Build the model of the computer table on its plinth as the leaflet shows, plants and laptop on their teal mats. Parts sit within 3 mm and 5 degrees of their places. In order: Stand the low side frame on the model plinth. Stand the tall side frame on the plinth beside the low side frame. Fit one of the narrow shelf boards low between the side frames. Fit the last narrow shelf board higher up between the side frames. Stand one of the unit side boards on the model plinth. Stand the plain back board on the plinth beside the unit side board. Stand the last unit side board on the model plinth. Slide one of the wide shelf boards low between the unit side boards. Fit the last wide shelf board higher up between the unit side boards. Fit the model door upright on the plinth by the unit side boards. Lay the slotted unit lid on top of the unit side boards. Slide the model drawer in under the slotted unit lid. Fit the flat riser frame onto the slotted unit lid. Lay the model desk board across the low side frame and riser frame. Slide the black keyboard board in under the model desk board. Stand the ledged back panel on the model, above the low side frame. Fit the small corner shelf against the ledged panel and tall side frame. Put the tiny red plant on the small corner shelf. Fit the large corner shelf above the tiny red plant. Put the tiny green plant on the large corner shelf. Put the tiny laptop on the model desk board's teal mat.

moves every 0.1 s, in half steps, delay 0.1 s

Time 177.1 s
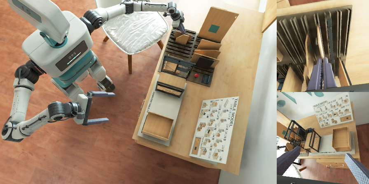C572 R461747312572566521473555421128e350741282 L586842483548586484533500594004e479784497

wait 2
L500484500
L500468500
L497448497
L492434492500500502500
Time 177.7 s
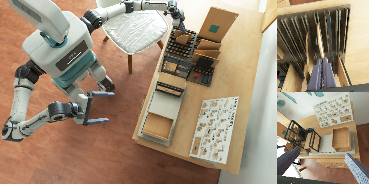C572 R461747312572566521473555421128e350741282 L586837483548586484533500594004e479782498

L475438476499502506500
L457450457498502510500
L432470437496502516500e485500513
L414486421494504519500e481508512
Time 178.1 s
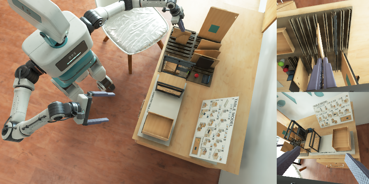C572 R461747312572566521473555421128e350741282 L581825477545588483533501594004e478779501

L400496407493506523500
L399498405493506523500
L407498413493504521500
L444500448494504515500
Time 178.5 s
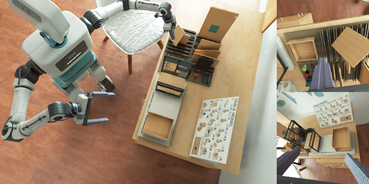C572 R461747312572566521473555421128e350741282 L558823456530593479535510593000e474782502

L481502483
hold
hold
L500500500500500500500
